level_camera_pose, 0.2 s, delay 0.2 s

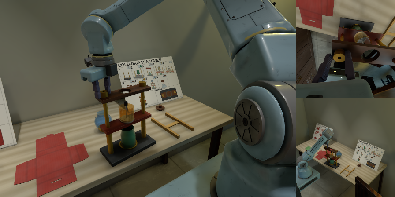R -141 204 534, 0 100 1, 51 0 86, 35. Camera 477, 0 40 92, 100 1 0
R465551383500600501551500586035

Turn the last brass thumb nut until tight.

R465551382500600501580500559000
